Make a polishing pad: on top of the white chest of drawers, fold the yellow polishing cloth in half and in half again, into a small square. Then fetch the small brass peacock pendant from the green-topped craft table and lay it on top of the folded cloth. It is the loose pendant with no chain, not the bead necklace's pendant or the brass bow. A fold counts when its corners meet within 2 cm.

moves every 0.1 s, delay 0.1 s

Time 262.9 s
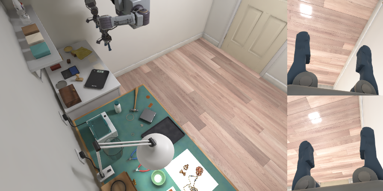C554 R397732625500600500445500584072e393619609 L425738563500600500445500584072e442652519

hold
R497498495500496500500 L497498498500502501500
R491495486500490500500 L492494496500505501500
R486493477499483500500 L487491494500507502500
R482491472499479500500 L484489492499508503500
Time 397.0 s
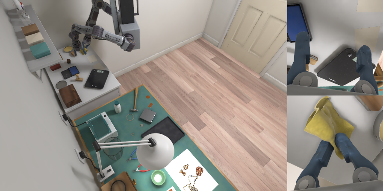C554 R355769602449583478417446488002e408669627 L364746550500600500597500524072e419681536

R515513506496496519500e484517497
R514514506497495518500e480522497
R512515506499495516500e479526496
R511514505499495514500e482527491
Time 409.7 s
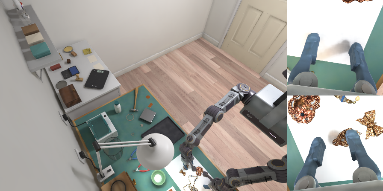C554 R578790319525593472417506445032e610718377 L603791293487597521584500555046e666715295

hold
hold
hold
R500501500 L500501500e500504502
R500503500 L500503500
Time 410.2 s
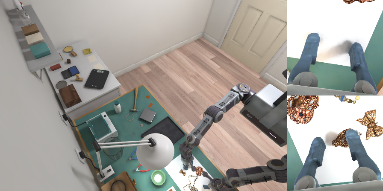C554 R577791319525593472417506445032e610719376 L603792293487597520584500555046e666715295

R500505500 L500505500
R500506500 L501506500
R500506499 L500506500
R500506499 L500506500
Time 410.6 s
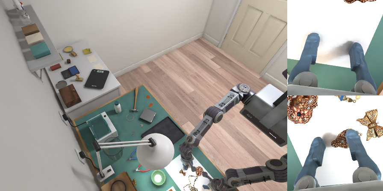C554 R577792319525593472417506445032e610720376 L603793293487597520584500555046e666717296

R500507499 L500507500
R501500501 L500500500
hold
hold
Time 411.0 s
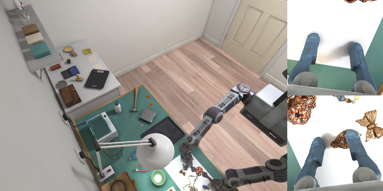C554 R577793319524593472417505445033e611722376 L603794293487597520584500555046e666717296

hold
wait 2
R500501500 L500501501
R500502500 L501502501
hold
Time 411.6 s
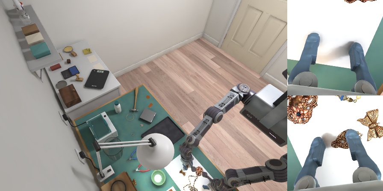C554 R577793319525593472417506445032e611721376 L603794293487597520584500555046e665717296

R500502500
hold
hold
hold
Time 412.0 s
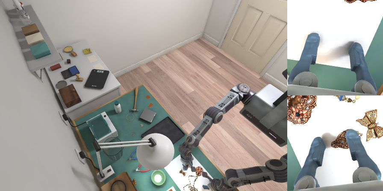C554 R577793319525593472417506445032e611722376 L603794293486597520584500555046e666717296

hold
R502502501 L501504501
R504502503 L501505502501500500500
R509503506
R515503510
